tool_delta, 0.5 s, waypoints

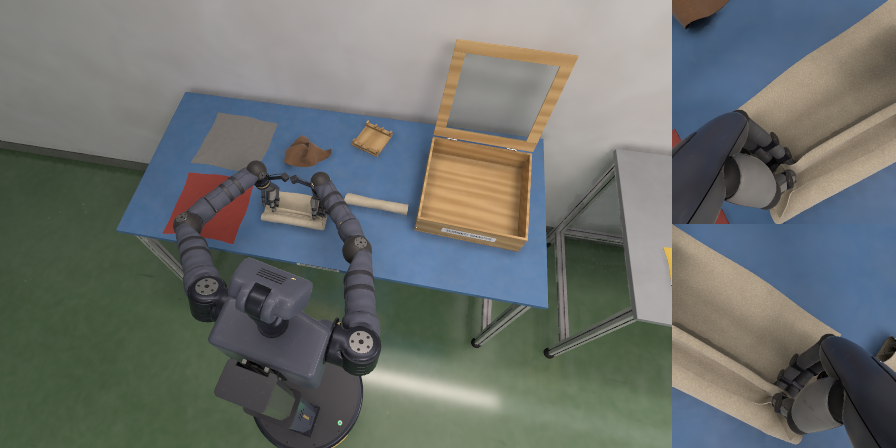R -138 1459 809, -23 81 -54, 18 58 79, 0, tips 15 43 122, 20 56 125, 4 54 124, -12 50 121, -28 53 109. L -303 1459 847, -2 80 -60, -18 -59 -79, 0, tips 15 -43 122, 20 -54 126, 4 -52 124, -12 -49 121, -28 -50 110. Base. Camera 2341, -3 88 47, 100 4 0

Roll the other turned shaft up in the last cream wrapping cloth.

R500500500500500500521t500486503i500509501m500509502r500513501l500513500 L500500500500500500521t500514502i501490500m500489501r500484501l500485500 B500500500
